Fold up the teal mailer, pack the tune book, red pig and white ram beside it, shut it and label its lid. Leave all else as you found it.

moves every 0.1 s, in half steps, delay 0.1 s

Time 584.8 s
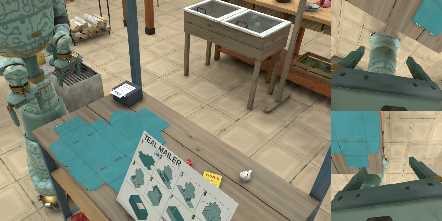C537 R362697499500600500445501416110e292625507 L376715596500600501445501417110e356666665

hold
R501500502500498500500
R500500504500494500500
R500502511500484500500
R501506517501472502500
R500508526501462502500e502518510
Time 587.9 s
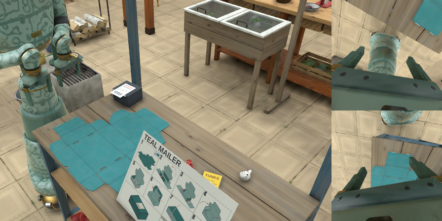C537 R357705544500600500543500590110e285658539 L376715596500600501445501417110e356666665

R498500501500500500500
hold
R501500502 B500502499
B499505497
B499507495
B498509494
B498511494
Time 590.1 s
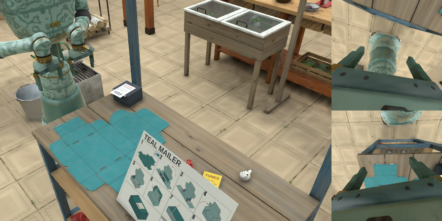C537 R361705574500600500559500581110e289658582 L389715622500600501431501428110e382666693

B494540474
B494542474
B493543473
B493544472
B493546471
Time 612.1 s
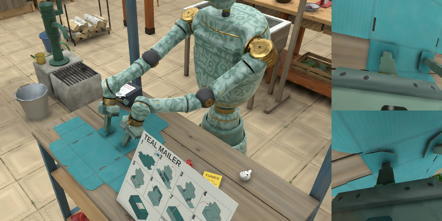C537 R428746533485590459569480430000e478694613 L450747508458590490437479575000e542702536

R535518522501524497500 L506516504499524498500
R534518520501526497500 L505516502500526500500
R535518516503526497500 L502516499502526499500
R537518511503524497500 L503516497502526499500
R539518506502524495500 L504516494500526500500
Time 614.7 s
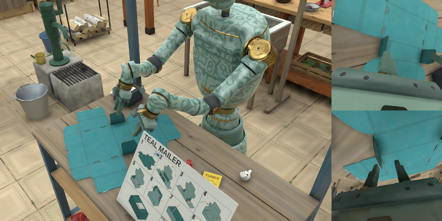C537 R441728547462590479537494407044e484709623 L470724500444583505467472590000e555715534

R509516518501502519500 L619496484523494510500
R497530510501500513500 L621500483519494499500e561536486
R491536504501500508500 L622502482517494489500e602532432
R488538498 L624504481517494482500e645518389
R485536495 L628504484516494481500e659498387
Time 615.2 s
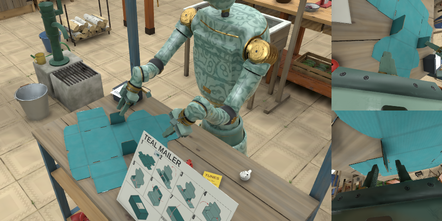C537 R442734551449584480536500407044e484713628 L503722495441579516462456581000e580725523

R482536494 L627504487516494481500
R485534495 L627502487517494482500
R491522499 L626502485516494481500e625466453
L625502483516494481500e620458466
L625502483516494481500e616454478
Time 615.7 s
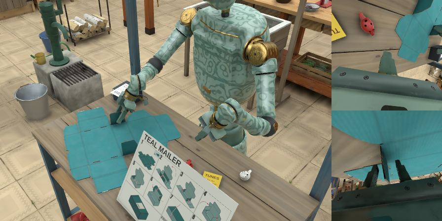C537 R438742549449584480536500407044e483712629 L534723491453585523450453573000e610720508

L619500486514494481500e609448486
L572498492508496488500e570462491
L525498498
hold
R500500500 L500500500
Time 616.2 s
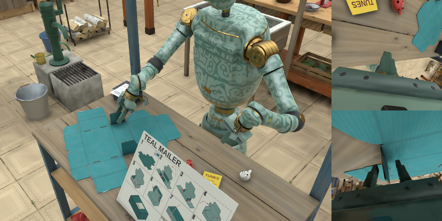C537 R438742550449584480536500407044e483712629 L557723488461588529442453566000e632711505

hold
hold
R500498500 L502500499
R502498499
L502500499
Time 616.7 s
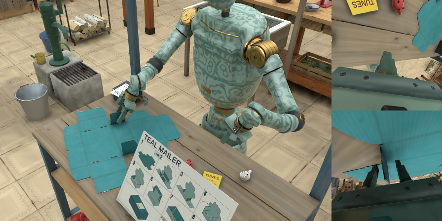C537 R438742549449584480536500407044e483712629 L557723488462588529442453566000e632711505

hold
hold
R500500500500500500460
R500498500500500500460
R501498502500500500470
hold
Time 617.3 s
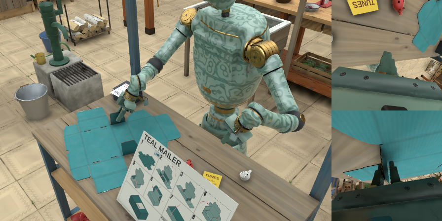C537 R438742549449584480536500407002e483712629 L557724488462588529442453566000e632711505

hold
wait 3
R500498500501500497500
R495494498506500482500
R490488496512502467500
R487488495516502459500
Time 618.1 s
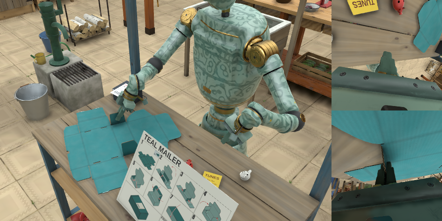C537 R438741549457589483536500407002e482708624 L557723488462588529442453566000e632711505

R491488493516504459500
R515492479509516470500
R539496463505532485500
R553498455504538490500
R559498454502536488500
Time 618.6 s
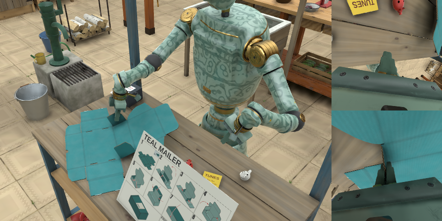C537 R440739544480598495524500403002e483698611 L557724488462588529442453566000e632711505

R566498456499534487500
R574498459500534485500
R584498461499532481500
R591498463496532480500
R590498465495534476500e528496480
